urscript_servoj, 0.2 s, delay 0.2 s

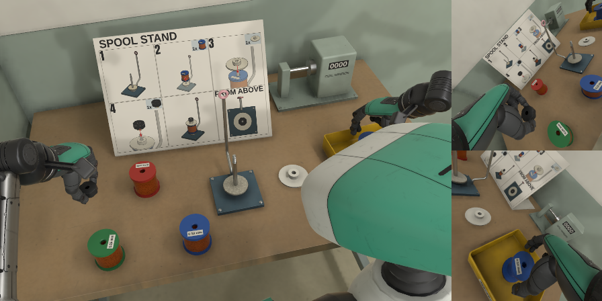R joints 85 87 -53 130 80 -69 30, 494 -269 73, 0 0 -100, 96 26 0, 78, tips 15 0 125, 24 93 126, 6 93 126, -10 41 65, -22 39 59. L joints 141 81 -95 97 109 -79 -16, 535 374 187, 0 -1 -100, -82 57 -1, 15, tips 15 -26 124, 15 -66 125, 6 -45 62, -10 -43 56, -22 -42 51. Torso joints 104. Base. Camera -39 310 795, 65 -25 -72, -40 -91 -5
servoj([1.4921, 1.5171, -0.9213, 2.2728, 1.3989, -1.2014, 0.5233]) # right
rq_move(47) # right
set_thumb([0.015, 0.000, 0.125]) # right
set_index([0.024, 0.093, 0.126]) # right
set_middle([0.006, 0.093, 0.126]) # right
set_ring([-0.010, 0.041, 0.065]) # right
set_little([-0.022, 0.039, 0.059]) # right
servoj([2.4614, 1.4184, -1.6660, 1.6849, 1.9101, -1.3872, -0.2789]) # left
rq_move(216) # left
set_thumb([0.015, -0.026, 0.124]) # left
set_index([0.015, -0.066, 0.125]) # left
set_middle([0.006, -0.045, 0.062]) # left
set_ring([-0.010, -0.043, 0.056]) # left
set_little([-0.022, -0.042, 0.051]) # left
set_torso([0.104])
set_base([0.000, 0.000, 0.0000])

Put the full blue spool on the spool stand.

servoj([1.5515, 1.4639, -0.8582, 2.2443, 1.4535, -1.3154, 0.5221]) # right
set_ring([-0.010, 0.041, 0.066]) # right
set_little([-0.021, 0.040, 0.060]) # right
rq_move(254) # left
set_thumb([0.016, -0.039, 0.121]) # left
set_index([0.017, -0.053, 0.121]) # left
set_ring([-0.010, -0.042, 0.056]) # left
set_little([-0.021, -0.041, 0.051]) # left
